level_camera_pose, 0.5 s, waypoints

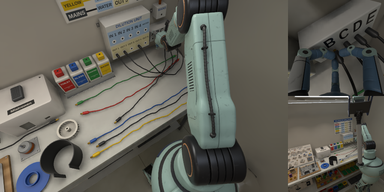R 92 571 811, -19 48 85, 74 64 -20, 14, tips 0 -11 127, 15 8 131, -16 7 132. Base. Head -32 58. Camera 695, 0 85 53, 100 0 0
R523643453481548585574564480014t500500500i500500500m500500500 B500500500 E500500

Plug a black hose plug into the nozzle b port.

R524643452476541588574566489019t500494503i501500500
